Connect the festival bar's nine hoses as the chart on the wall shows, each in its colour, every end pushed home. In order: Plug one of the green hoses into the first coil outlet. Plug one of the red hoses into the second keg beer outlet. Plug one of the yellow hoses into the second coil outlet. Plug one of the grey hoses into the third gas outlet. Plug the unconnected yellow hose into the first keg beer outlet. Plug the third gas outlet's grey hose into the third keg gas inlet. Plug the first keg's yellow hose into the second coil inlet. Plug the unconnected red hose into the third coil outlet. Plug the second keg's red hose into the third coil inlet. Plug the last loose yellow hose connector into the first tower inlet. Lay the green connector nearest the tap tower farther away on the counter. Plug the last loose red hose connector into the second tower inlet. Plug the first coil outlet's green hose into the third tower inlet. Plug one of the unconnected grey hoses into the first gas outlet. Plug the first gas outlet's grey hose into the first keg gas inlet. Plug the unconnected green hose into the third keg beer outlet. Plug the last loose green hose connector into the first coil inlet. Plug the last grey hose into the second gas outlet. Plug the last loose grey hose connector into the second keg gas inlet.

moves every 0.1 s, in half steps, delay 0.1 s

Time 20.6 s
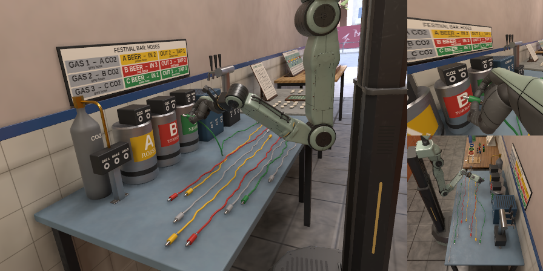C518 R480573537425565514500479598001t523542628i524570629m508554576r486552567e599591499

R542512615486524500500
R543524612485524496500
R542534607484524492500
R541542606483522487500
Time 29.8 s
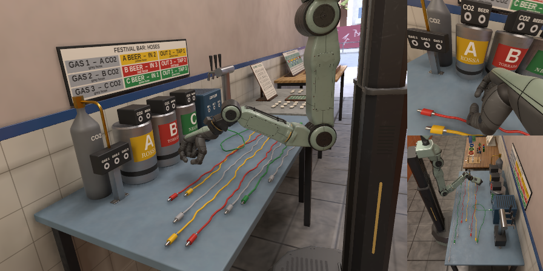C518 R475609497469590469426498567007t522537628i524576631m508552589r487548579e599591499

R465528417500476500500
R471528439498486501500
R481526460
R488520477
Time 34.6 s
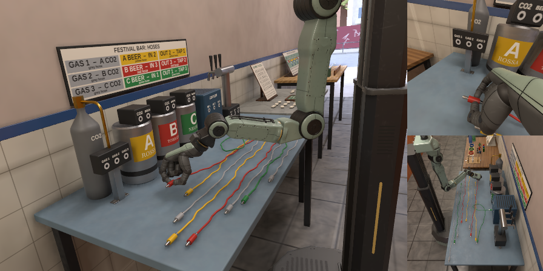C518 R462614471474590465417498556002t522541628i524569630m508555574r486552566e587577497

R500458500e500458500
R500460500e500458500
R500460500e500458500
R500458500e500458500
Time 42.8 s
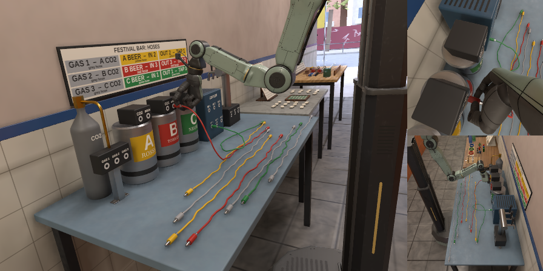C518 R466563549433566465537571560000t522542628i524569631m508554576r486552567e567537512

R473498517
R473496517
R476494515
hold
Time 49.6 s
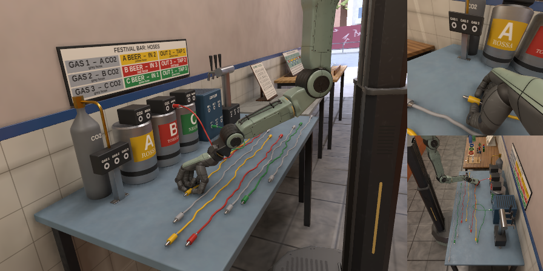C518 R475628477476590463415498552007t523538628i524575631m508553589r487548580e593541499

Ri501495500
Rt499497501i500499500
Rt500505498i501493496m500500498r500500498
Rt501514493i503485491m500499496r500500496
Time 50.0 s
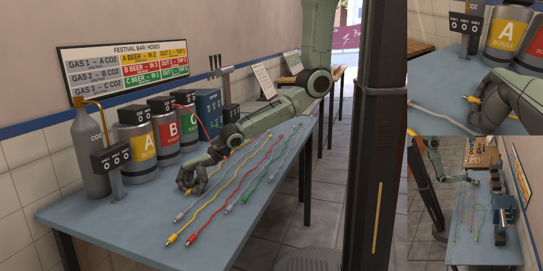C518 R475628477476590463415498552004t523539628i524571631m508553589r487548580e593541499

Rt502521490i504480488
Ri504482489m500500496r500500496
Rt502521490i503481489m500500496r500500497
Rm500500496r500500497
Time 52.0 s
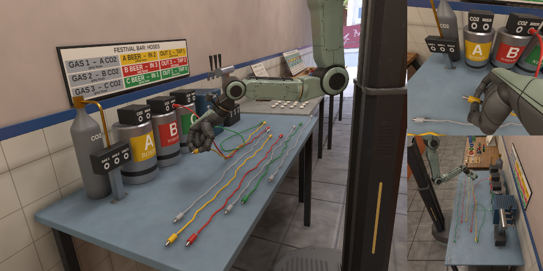C518 R488590484481587454433523571001t522541627i525569630m508554575r487551567e608541500

R553436568486528473500
R553444578487528475500
R552456586488528477500
R555466594491528477500
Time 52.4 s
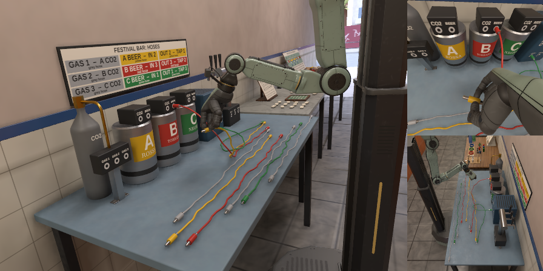C518 R500577500486584448455541579001t522541628i525569630m508554575r487551567e608540498

R555474601494528477500
R551484606497528478500
R548492608499526481500
R546500612501524484500
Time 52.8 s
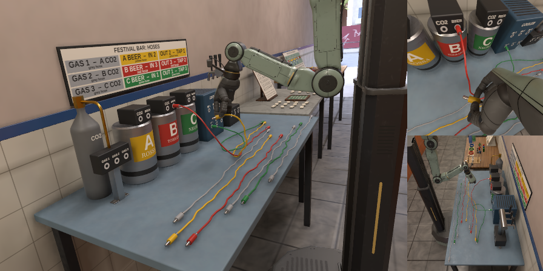C518 R512572522486583446480551584001t522541628i525569630m508554575r487551567e604541495

R544506613504524485500
R542512615505526487500
R539520617507526490500
R536524616508524494500
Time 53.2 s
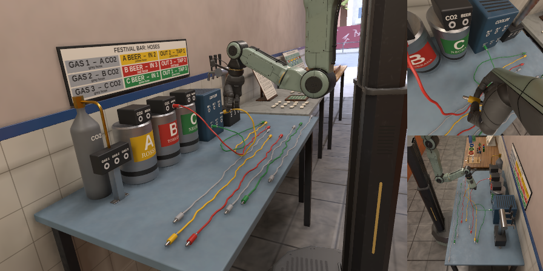C518 R521573547484585450501551586001t522541628i525569630m508554575r487551567e597541497

R532528617509524496500
R531534616512524496500t504521488
R525538615513522498500
R522542614513522501500
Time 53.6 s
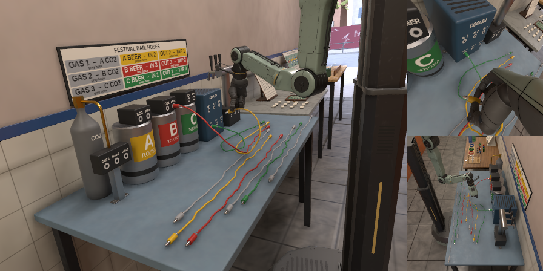C518 R528580572478588458517546587001t523541628i525569630m508554575r487551567e591541503

R517546613513524505500
R513550611515524507500
R507554610516524508500
R502558606516526508500
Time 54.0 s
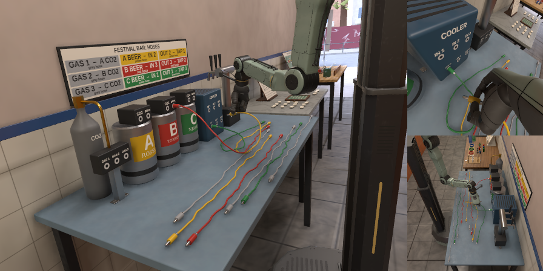C518 R530591597468590469530540587001t523541628i525569630m508554575r487551567e587540512

R494562602515526511500
R484562598515524511500
R478556582513524511500
R473546566511520509500
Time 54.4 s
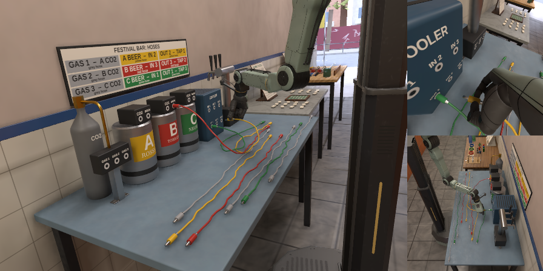C518 R527604619456588483542536583001t523541628i525569630m508554575r487551567e582538523

R472534547510514507500
R472520530
R480510517505502504500
R487504509
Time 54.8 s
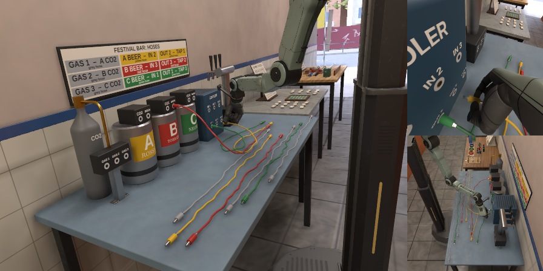C518 R521610629451587491546535582001t523541628i525569630m508554575r487551567e578535531

R493502505t504520489i503483490
Rt503516492i502486493m500501499r500501499
Rt503512494i501490495m500501498r499501498
R500500500t502509496i501493497m500500499r500501499
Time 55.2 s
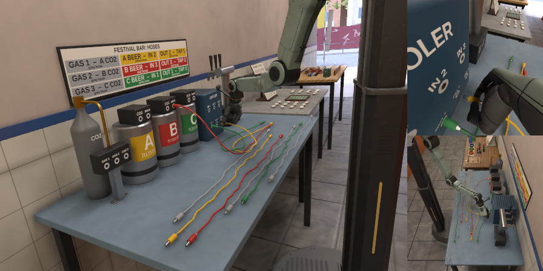C518 R520611630450586492546534582001t523541628i524569630m508555575r487552567e577534532

hold
Ri502492496m500499501r500500501
hold
R493500505
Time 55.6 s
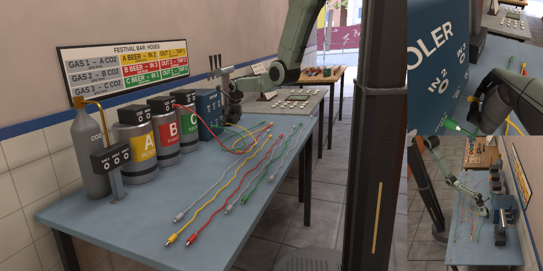C518 R520611630450586492546534582002t524541628i525570631m508554574r486553566e577534532

R489500508
R487500509
R487500509
R489500505
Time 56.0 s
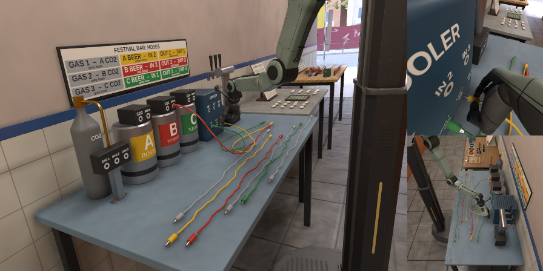C518 R518611631450586492546534582001t524541628i525570631m508554575r486552567e575533534

R491500504
R491500501501504502500
R491498501502506503500
R491498501
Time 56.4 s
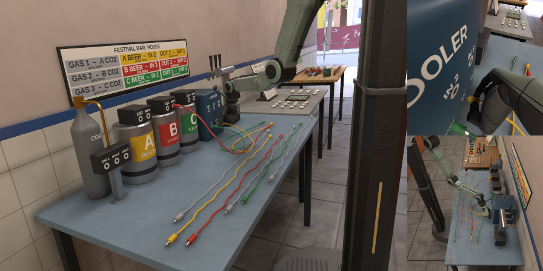C518 R516611632449586493548534581001t524541627i525570631m508554575r486552567e574532536

R491496501t502510495i501490495m500500501r500499501
R492496506t503512494i502488493
R491498509t502515493i502486492
Rt503517492i503484491
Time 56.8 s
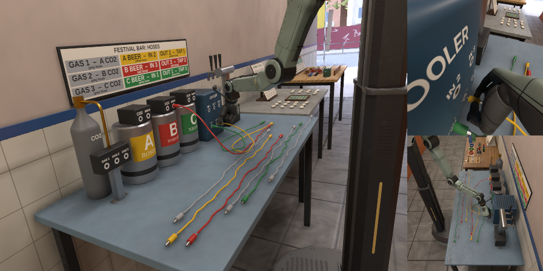C518 R515611632449586494548534581001t524541627i525569631m508554575r486552568e573532536

R491500504t504519491i504482490
Rt504521488i504480488
hold
hold
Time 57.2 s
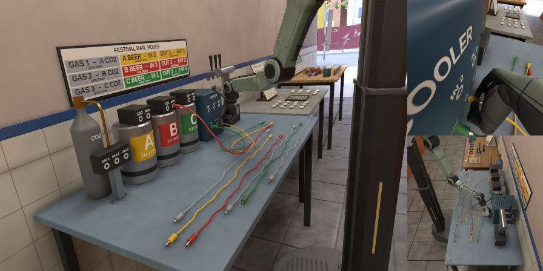C518 R514611633449586494548534581001t524542627i524569630m508554576r486552568e573532537

Rt504520489
hold
hold
R495500503
R492500503
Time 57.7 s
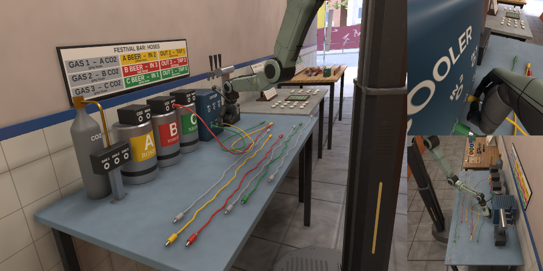C518 R514611633449586494548534581001t524542627i525569630m508554576r486552568e573532537

R486498505
R480494510
R476494515
R473498517
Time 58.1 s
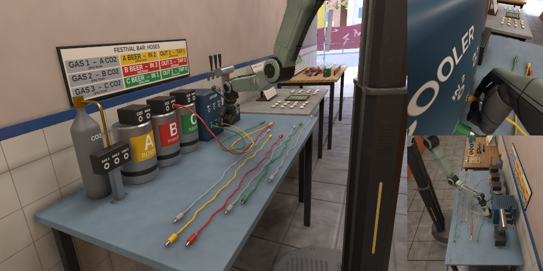C518 R513611633449586494548534580001t523542627i525569630m508554576r486552568e572531537

R471496518t503520490i504479487
R474492516
hold
R477494512
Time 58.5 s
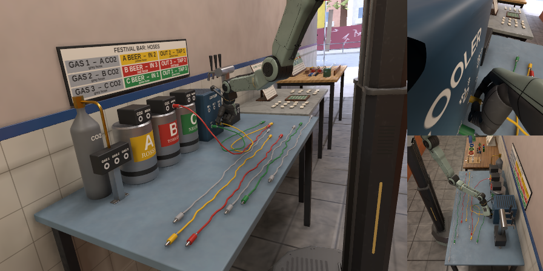C518 R512611634449586494549535580000t520542627i524569630m508554576r486552568e571530539

R486496508
R498496501
R504498499
R508498497
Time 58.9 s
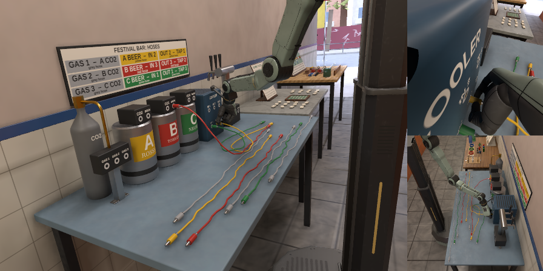C518 R512611634448585495548534580000t521542627i524569630m508554576r486552568e571531538

R508498497
R508498497
hold
R508500497500502500500
hold
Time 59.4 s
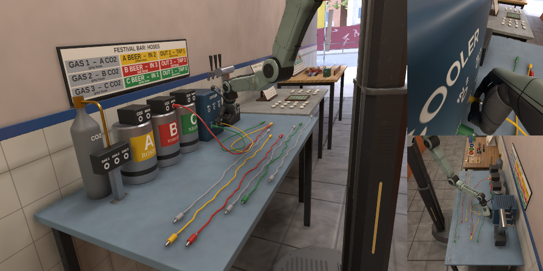C518 R512611634449586494548534581001t522542628i524569630m508554576r486552568e572531538

Rt503520488
Rt502518490i504483489
R506498498t501508496i502492496
R504498499t500499500i500499500
R503498498i500501500
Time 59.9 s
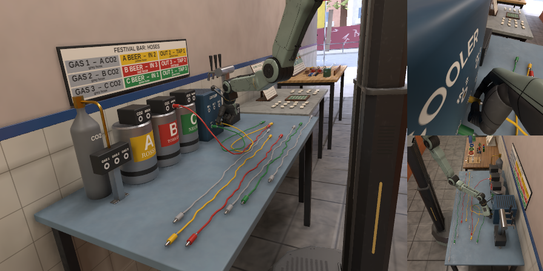C518 R512611634449586495548534581001t522541628i524569630m508554576r486552568e572531538

R503498498
R506496498t500500499i500501499
R509492499t500498499i500502499
R512488499t500496500i499504499
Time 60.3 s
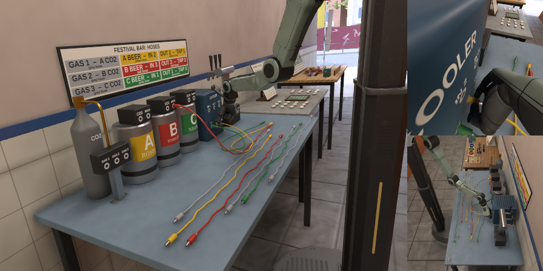C518 R513611634449586495549534580004t522539628i524571631m508554576r486552568e572531537

R518482497i499505500m500499503r500499503
R525474490499500498500t500499501m500498508r500499506
R529468479m500499510r500499506
R534460461499496496500m500499508r500499507
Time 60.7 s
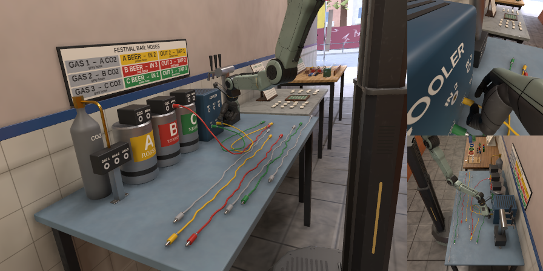C518 R517606633449586495549534580009t522536628i524576630m508553579r486551571e575533534

R537454444498494494500m500500506r500499506
R534448427500486493500r500498505
R529446413500476493500
R523444405499470491500m500501501
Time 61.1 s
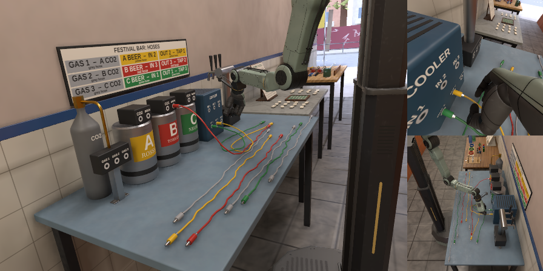C518 R525596621453588492546532583008t522537628i523576630m508552588r486549579e582538522

R514446399499466491500
R507448397499462491500
R501450394497460492500
R492452395497460495500
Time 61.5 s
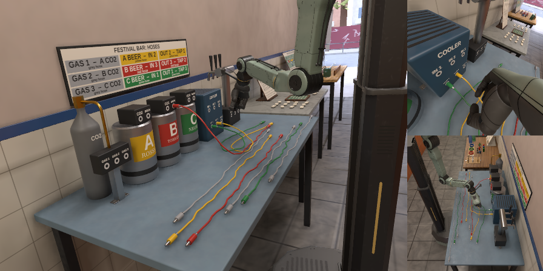C518 R529584599462591483527528592008t522537628i523576630m508553589r486548580e590541507

R486454394495460496500
R481456394495458496500
R476460394495458496500
R472464395493458497500
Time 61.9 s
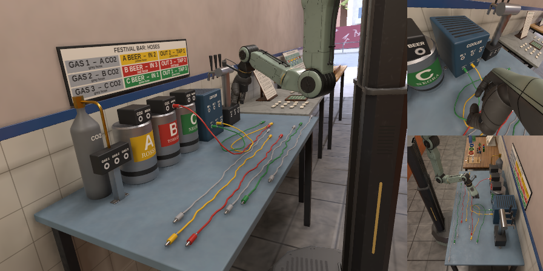C518 R527574575473592472500529596008t522537628i523576630m508553589r486548580e596541497

R468468393493458500500
R464472391492458503500
R459476391493458505500
R456482394493460505500
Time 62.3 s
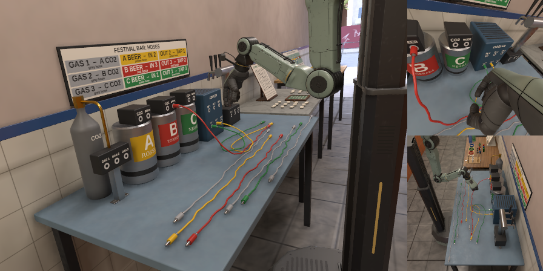C518 R521567552484591463471531591008t522537628i523576630m508553589r486548580e601541493

R452488392495460506500
R449492391496462508500
R448498392495462511500
R447506391495464511500
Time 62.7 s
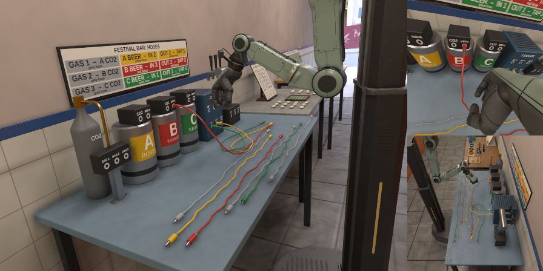C518 R512564528492590458446531578008t522537628i523576630m508553589r486548580e605541493

R444514390498466511500
R444520390500468514500
R445530392500472514500
R447538395500480514500
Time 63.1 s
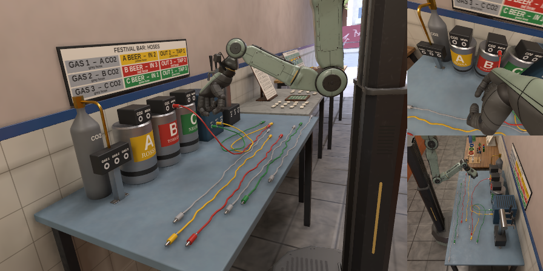C518 R500566504496590457425526561008t522537628i523576630m508553589r486548580e606541496

R449544401502488516500
R451552404502494516500
R453564403502496516500
R457574405503496515500
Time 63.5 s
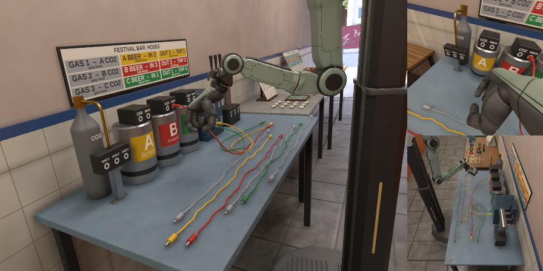C518 R489576483492591459417517553008t522537628i523576630m508553589r486548580e605541500

R461582407503498515500
R464588412503498515500
R469594419503496515500
R475594427502496513500
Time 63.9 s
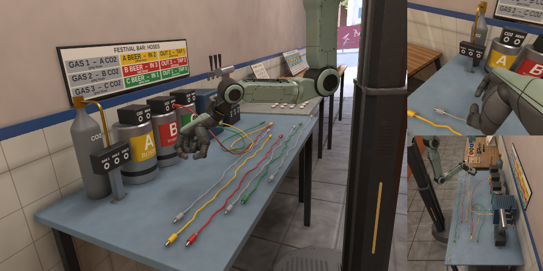C518 R480593463484591462415507551008t522537628i523576630m508553589r486548580e599541501

R481586440501498512500
R486572453501498509500
R491554467
R494538477
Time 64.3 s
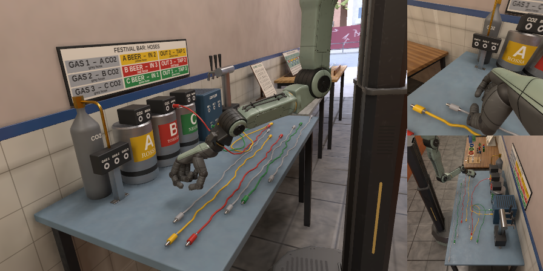C518 R476612450478590463413499550008t522537628i523576630m508553589r486548580e591541497

R495524486
R498512494
R499504498
hold
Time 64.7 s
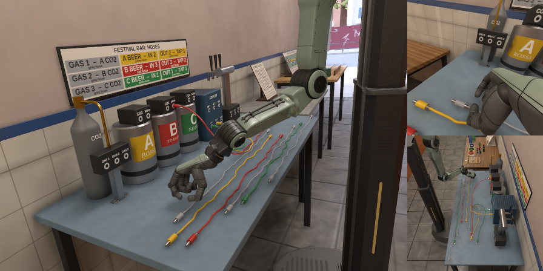C518 R475617447477590463413499550008t522537628i523576630m508553589r486548580e588541495

hold
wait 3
R493510487
R487522478
R483530473
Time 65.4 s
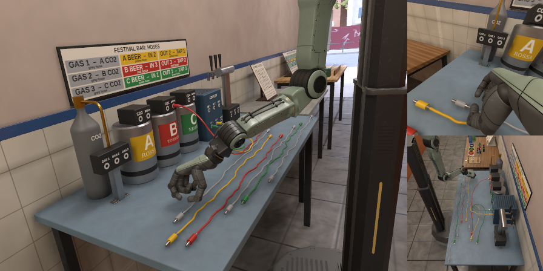C518 R474618446477590463413499549008t522537628i523576630m508553589r486548580e586541495

R482536471
R487534478
R491528484
R497520492
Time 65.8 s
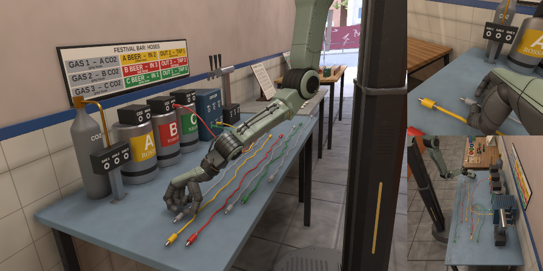C518 R470626440478590463413499549008t522537628i523576630m508553589r486548580e578540489

R498514497
hold
R500508500t501500501
R500508500501502502500
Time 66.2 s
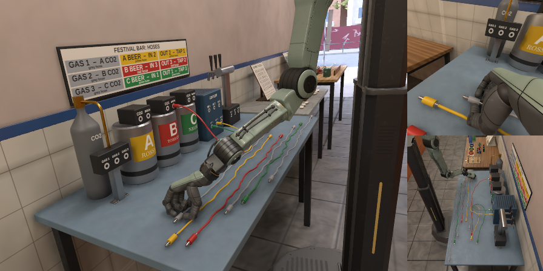C518 R470628439478590462413499549008t522537628i523576630m508553589r486548580e576539488

hold
hold
Rt501501501i500499500
Rt500504501i500495500
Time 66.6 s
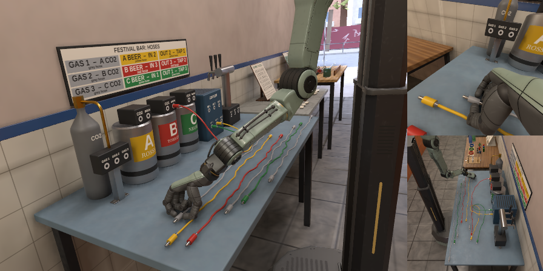C518 R470628439478590462413499549008t522537628i523576630m508553589r486548580e576539488

hold
Ri501495500
Ri501495500
R498508501t500501499i500497499
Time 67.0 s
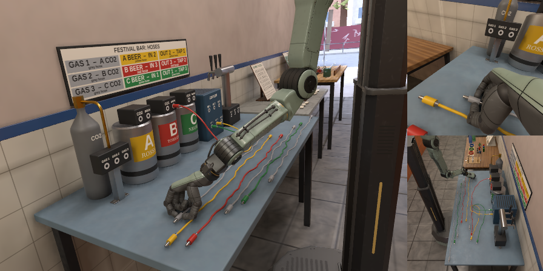C518 R470628438477590462413499550004t522539629i524571631m508553589r486548580e576539488

Rt501511495i502489494m500500497r500501497
Rt503520490i504481488m500500496r500500496
Rt503523489i505480487
Ri504481488m500500496r500500497
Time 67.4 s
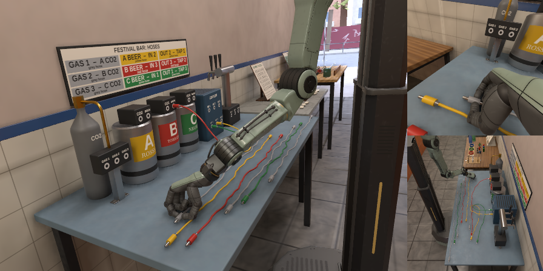C518 R470628438477590463413499550001t523540627i525568629m508553586r486548576e576539488

Rm500500496r500500497
Ri504481488m500500496r500500497
Rm500500496r500501497
Ri504480488m500500496r500501497
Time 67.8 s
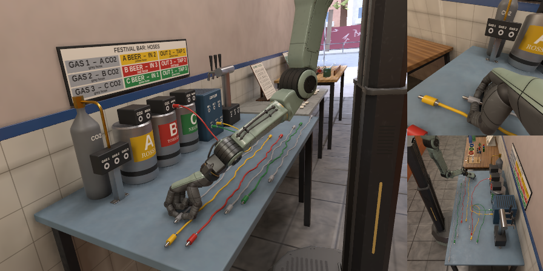C518 R470628438477590463413499550001t523540627i525568629m508553581r486548573e576539488

hold
Rm500501497r500501497
hold
hold
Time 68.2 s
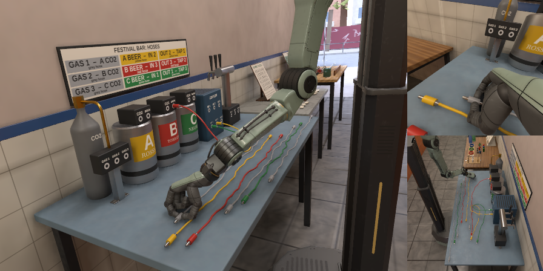C518 R470628438477590463413499550001t523540628i525568630m508553577r486550569e576539488

R499488506500504500500t503523488m500500499r500502498
R500468510497508500500
R495454513492520499500t503521489i504481488
R490448517488532497500t502518492i503484491m500501499
